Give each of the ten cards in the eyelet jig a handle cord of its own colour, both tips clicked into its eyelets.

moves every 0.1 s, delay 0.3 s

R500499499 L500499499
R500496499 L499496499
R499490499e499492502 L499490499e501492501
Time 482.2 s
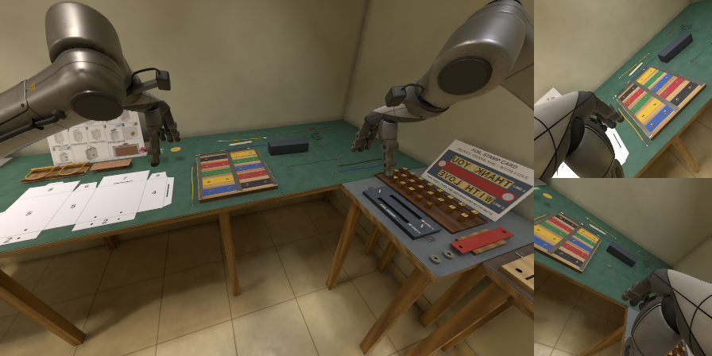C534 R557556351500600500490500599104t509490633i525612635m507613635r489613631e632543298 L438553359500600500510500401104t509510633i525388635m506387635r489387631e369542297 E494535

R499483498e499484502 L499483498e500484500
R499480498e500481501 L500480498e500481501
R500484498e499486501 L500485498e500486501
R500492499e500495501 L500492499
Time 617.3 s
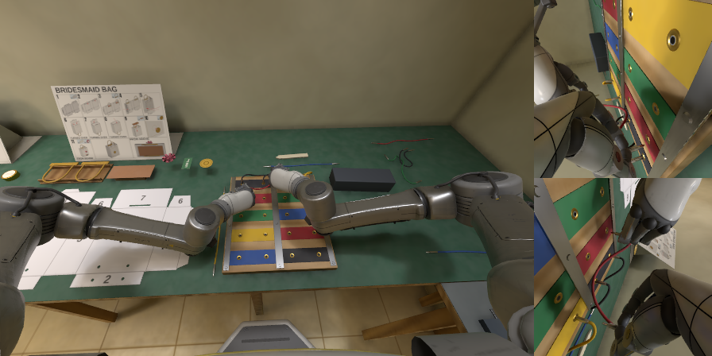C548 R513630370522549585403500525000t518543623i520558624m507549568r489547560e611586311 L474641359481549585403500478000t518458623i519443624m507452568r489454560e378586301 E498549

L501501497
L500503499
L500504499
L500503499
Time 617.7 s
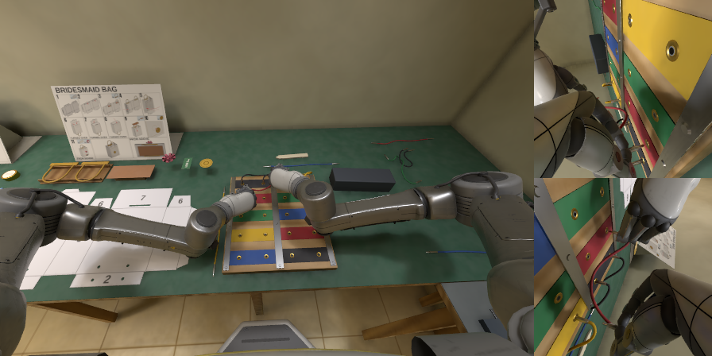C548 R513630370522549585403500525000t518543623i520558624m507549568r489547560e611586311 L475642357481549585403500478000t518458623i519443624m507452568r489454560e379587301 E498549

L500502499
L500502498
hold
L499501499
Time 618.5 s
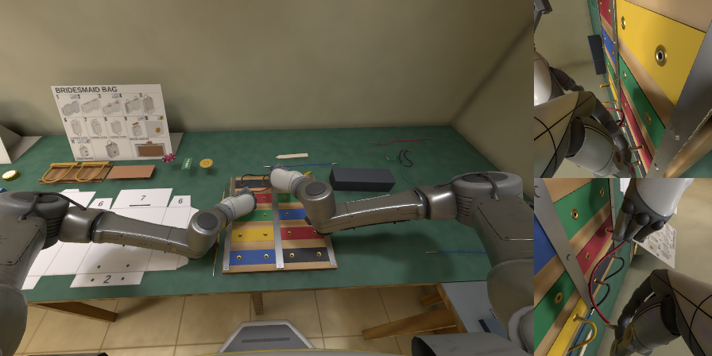C548 R513630370522549585403500525000t518543623i520558624m507549568r489547560e611586311 L475644357481548585402500478000t518458623i519443624m507452568r489454560e379589301 E498549

Lt502486494i503513492
Lt503477489i505522486m500500501r500500501
Lt504470483i507528479
L499500500t504470483
L499501500t504469482i507528478m500499500r500499499
L499502500t504469482
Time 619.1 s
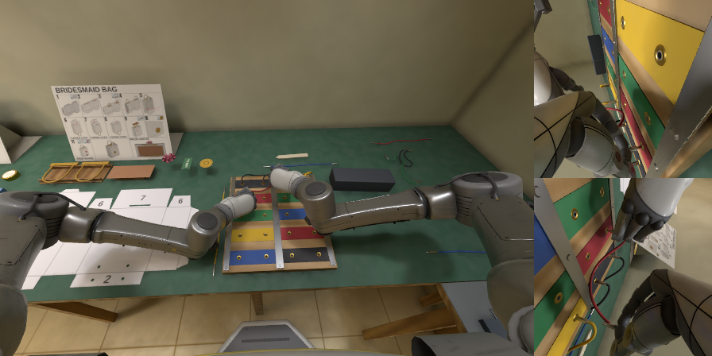C548 R513630370522549585403500525000t518543623i520558624m507549568r489547560e611586311 L475644357481549585402500478000t518458623i519443624m507452568r489454560e379589301 E498549

L500504500t504469482i507529478
L500507499t504469482m500500499
L500508499t504469481
L500509498t504469481
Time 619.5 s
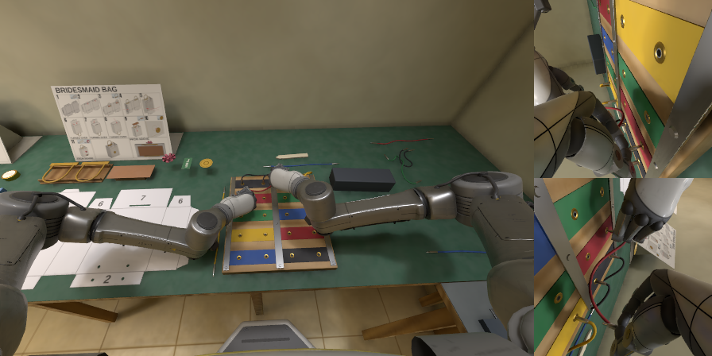C548 R513630370522549585403500525000t518543623i520558624m507549568r489547560e611586311 L475644358481548585402500478000t518457623i519443624m507451568r489453560e379589301 E498549

L499510498t504469482
L499509499t504469482
Lt504469482
Lt504469482
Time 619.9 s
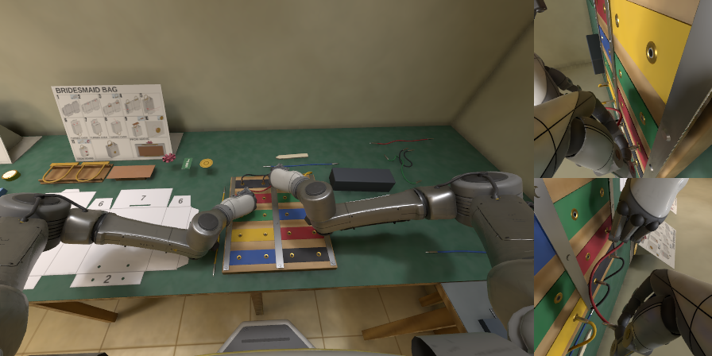C548 R513630371522549585403500525000t518543623i520558624m507549568r489547560e611586311 L475645358481548586403500478000t518457623i519443624m507451567r489453560e380590300 E498549

Lt504469482
Lt504469482
Lt504469482
Lt504469482
Lt503476487i505523484
L500505499t501491497i502509496
L500504499t500501500i500499500
L500502499
R499500498 L499499498t500501500i499499500
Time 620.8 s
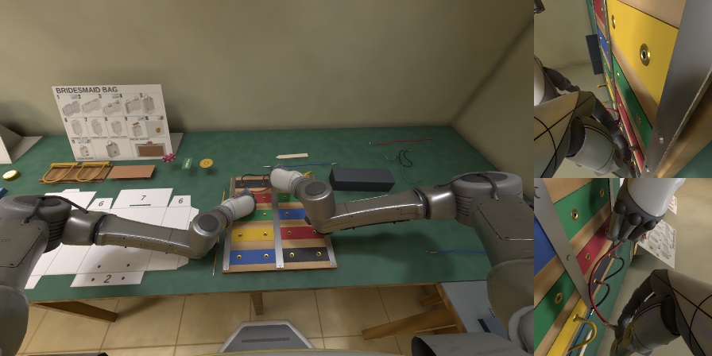C548 R513630371522549585403500525000t518543623i520558624m507549568r489547560e610586311 L475646358481548586402500478000t518457623i519443624m507451567r489453560e380591300 E498549

R492501493 L499493492t500501500i500499500e499495502
R483503488 L498488486t499503500i499497500
R474505483 L486484488t499506499i499493499m500501503r500501503
R469508480e471519508 L473483495t499508499i499491499m500501505r500503506
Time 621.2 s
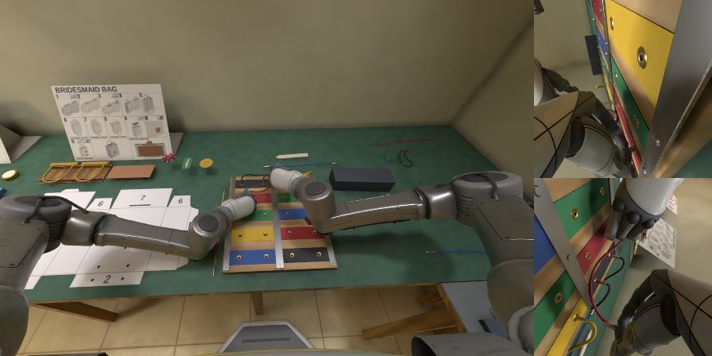C548 R513630370522549585403500525000t518543623i520558624m507549568r489547560e610586311 L475646357480549585403500478000t518458623i519441624m507451567r489453560e379590300 E498549

R469514481e470520506 L465483501500499500500t499509499i499490499m500502508r500503507
R474518485e474520502 L464484504t499510500i499490500m500501508r500502507
R483519489e481518498 L470487504t499508500i499492500m500500507
R490517493e488514497 L478489503r500500503
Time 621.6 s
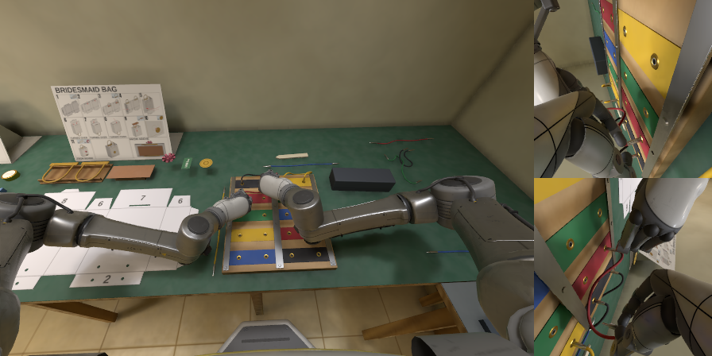C548 R502633363522549585403500525000t518543623i520558624m507549568r489547560e599594314 L468640354481549585403500478006t517465622i518434623m507452571r489456564e371583296 E498549

R496510496e494508498 L489493501
R499503498500500501500e498502499 Lm500500501r500500501
hold
hold
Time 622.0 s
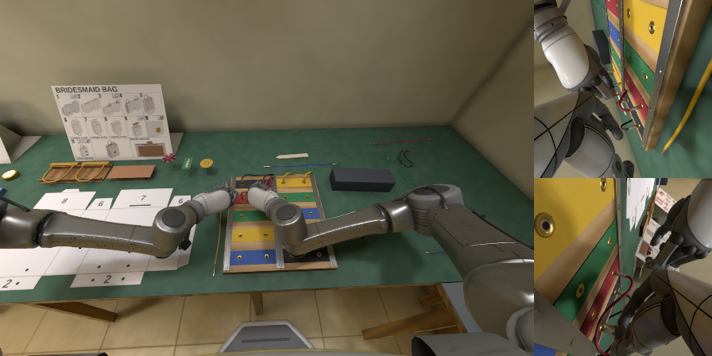C548 R495641360522549585403500525000t518543623i520558624m507549568r489547560e594600313 L456635355480549585403500477019t516474622i517424623m507453579r489457570e364576290 E498549

hold
hold
hold
L501500499
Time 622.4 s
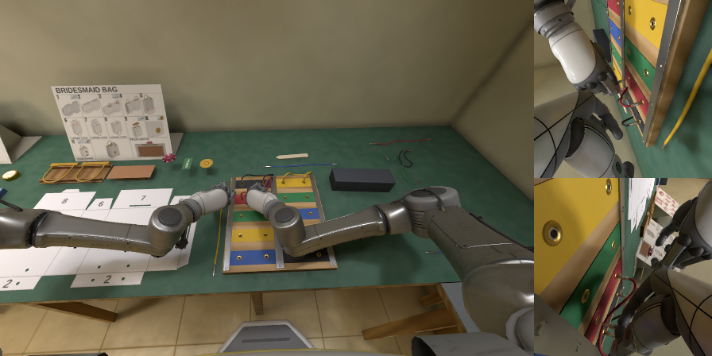C548 R495641360522549584403500525000t518543623i520558624m507549568r489547560e594600313 L456635355480549585403500477020t516475622i517424623m507453580r489457571e364576290 E498549

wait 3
R501501498
R500504496
R500505497
R500504498
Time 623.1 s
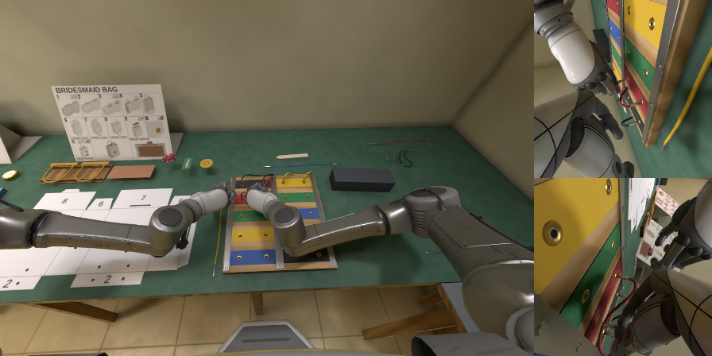C548 R495641360522549585403500525000t518543623i520558624m507549568r489547560e594600312 L456635355480549585403500477020t516475622i517424623m507453580r489457571e364576290 E498549

R501503498
R501503497
R502502497
R502502497
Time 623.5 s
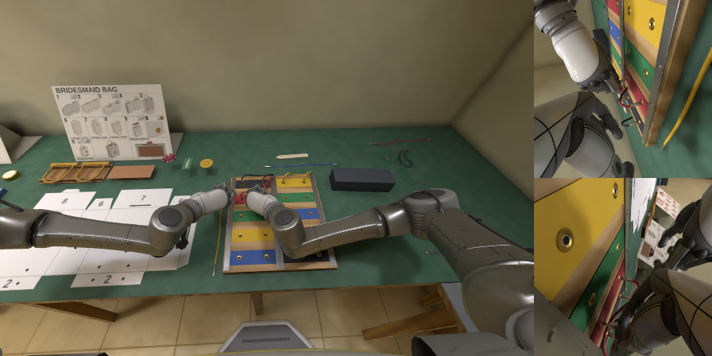C548 R495643359522549585403500525000t518543623i520558624m507549568r489547560e593602312 L456635355480549585403500477020t516475622i517424623m507453580r489457571e364576290 E498549

hold
hold
hold
Rt503511495
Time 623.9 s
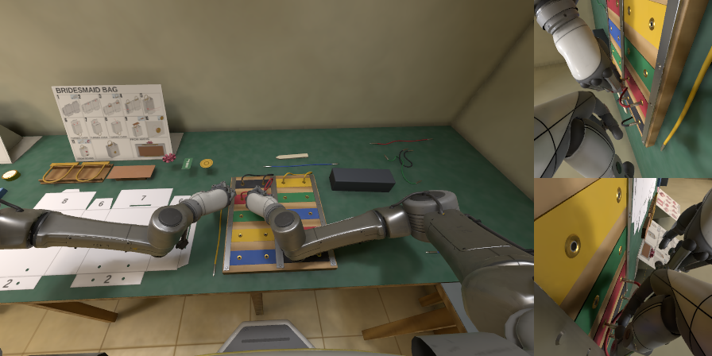C548 R495644358522549585403499525000t518543623i520559624m507549568r489547560e594602311 L456635355480549585403500477020t516475622i517424623m507453580r489457571e364576290 E498549

Rt503511495
Rt504516492i502486491m500500501r500500501
Rt505525486i505477484r500499502
Rt506530483i504473479r500500501
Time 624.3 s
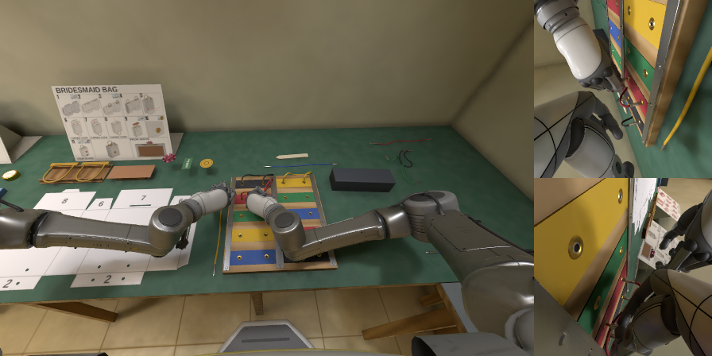C548 R495644358522549585403500525000t518543623i520559624m507549568r489547560e594602311 L456635355480549585403500477020t516475622i517424623m507453580r489457571e364576290 E498549

R502500500i503471478
Ri506471478
R501500500i506472479m500500499r500500499
R500501500t506530482
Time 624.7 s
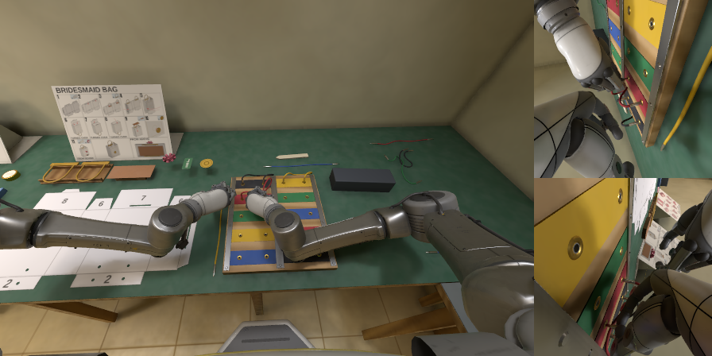C548 R495644358522549584403500525000t519544622i521559625m507549568r489546561e594603311 L456635355480549585403500477020t516475622i517424623m507453580r489457571e364576290 E498549

R500504499
R501506499
R501508498
R501510498
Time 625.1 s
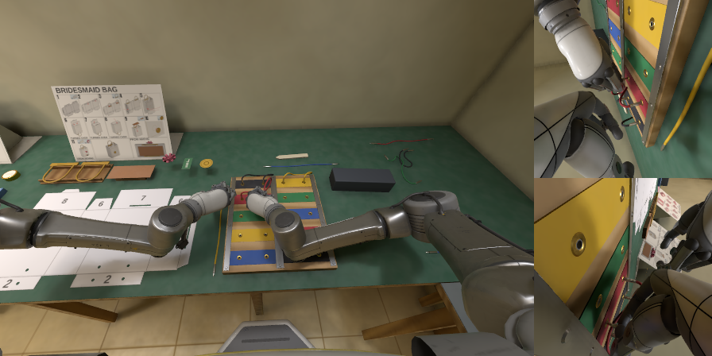C548 R495645359522549585403500525000t519544623i519558624m507549568r489546560e594603311 L456635355480549585403500477020t516475622i517424623m507453580r489457571e364576290 E498549

R501508498
R501508498
hold
hold
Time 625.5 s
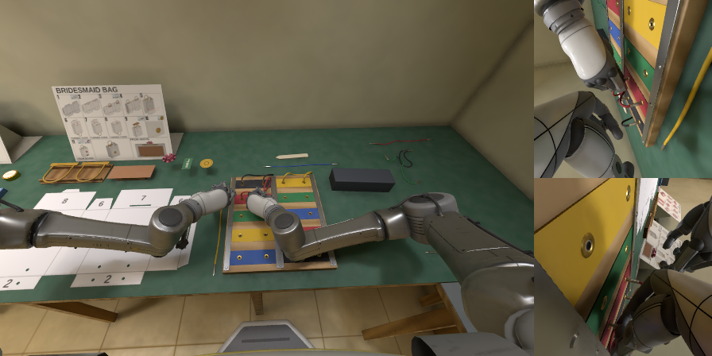C548 R495646359522548585403499525000t519544623i519559624m507549568r489546560e593604310 L456636356480549585403500477020t516475622i517424623m507453580r489457571e364576291 E498549

hold
hold
hold
R501502499t504519490i504482489
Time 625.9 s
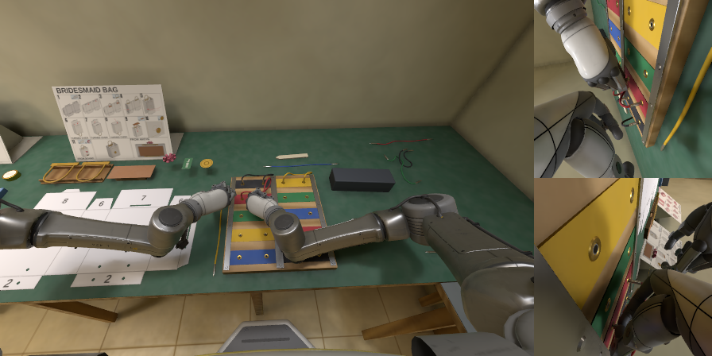C548 R495647359522548585403499525000t518544623i519558624m507549568r489546560e593604310 L456636356480549585403500477020t516475622i517424623m507453580r489457571e364576291 E498549

R501501499t501503499i501497499
R501499499t500499500i500501500
R501497497
R499489490t500499500i500501500e499497504
R498478483t500498500i500501500e498495505
R502465486499502501500t499495500i499504500m500499503r500499503e502490507
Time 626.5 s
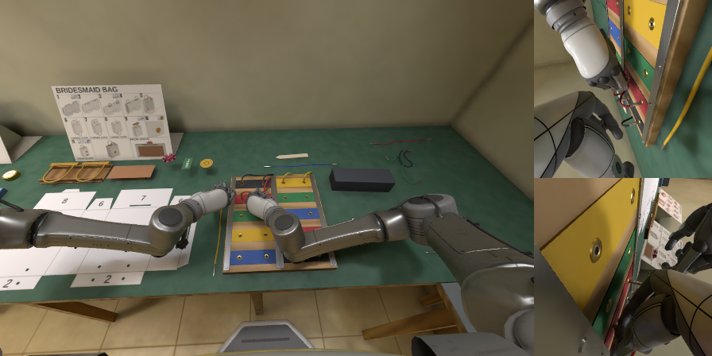C548 R495647358522549585403500525000t518543623i519559624m507549568r489546560e593604310 L456635356480549585403500477020t516475622i517424623m507453580r489457571e364576291 E498549

R510458496497504503500t499493499i499507499m500499506r500498506e509484507
R523469506494508507500t499491499i499509499m500500506r500497507e519485500
R533486511491511510500t499490500i499510500m500497505r500498507e527489492
R539495513489513511500t498489500i498510500m500498505
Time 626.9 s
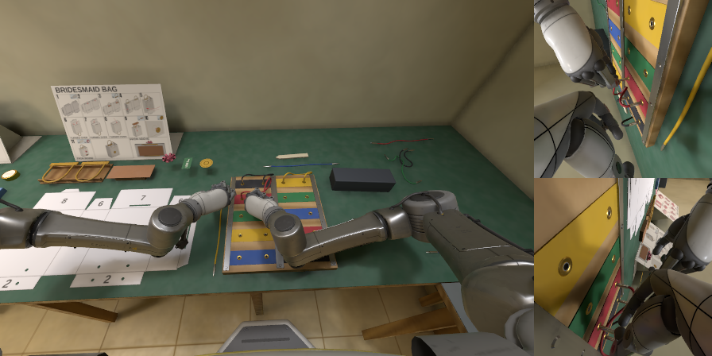C548 R496636353523550584404499527000t518540623i519562624m507548569r489546562e595600312 L456635355480549585403500477020t516475622i517424623m507453580r489457571e364576290 E498549

R539497513489513511500t499493500i499506500m500500506r500500503
R538497513490513511500
R537498513490513511500r500500501
R537497513490513510500e526485487
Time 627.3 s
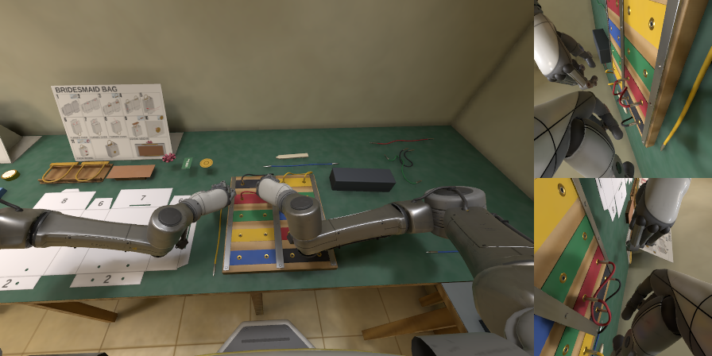C548 R507631357526562574409492540014t516529623i517573624m507546576r489543569e604596309 L456635355480549585403500477020t516475622i517424623m507453580r489457571e364576290 E498549

R538497513490513510500e525482488
R538497514490513511500
R539498513490513511500
R539497510489513511500
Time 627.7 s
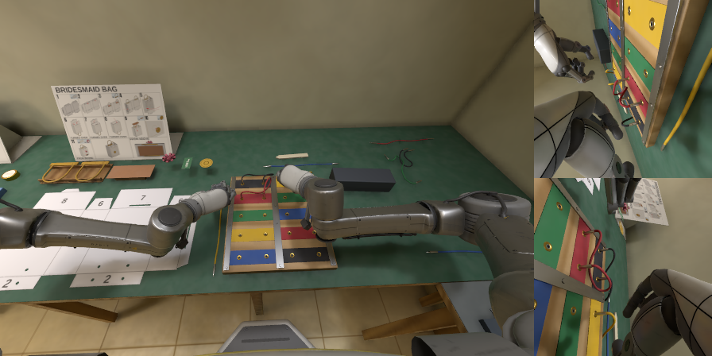C548 R523631362528577558420486558019t516526622i517576624m507547580r489543571e615592303 L456635355480549585403500477020t516475622i517424623m507453580r489457571e363576290 E498549

R539497504489513511500
R540498494490513511500e525480478
R541498483490512511500
R539498470490512510500
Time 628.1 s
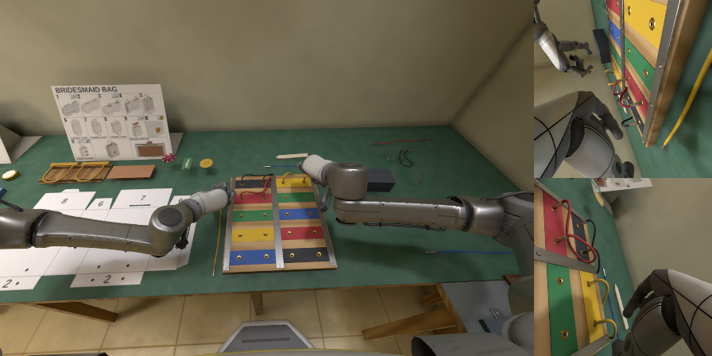C548 R539631367523589540434484574019t516526622i517576624m507547580r489543571e626585296 L456635355480549585403500477020t516475622i517424623m507453580r489457571e363576290 E498549

R538499461491511509500
R537502457491511509500
R536508458491510509500
R535519466492509508500
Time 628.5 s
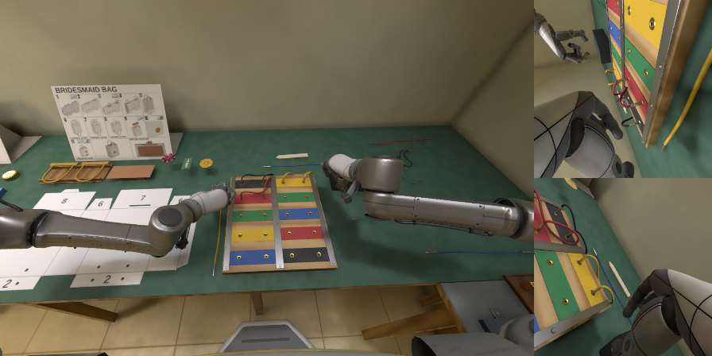C548 R555630360514596522451487586019t516526622i517576624m507547580r489543571e638576284 L456635355480549585403500477020t516475622i517424623m507453580r489457571e363576290 E498549

R533527477493508506500
R527528488495506504500
R520523495497504503500e503498490
R510513498
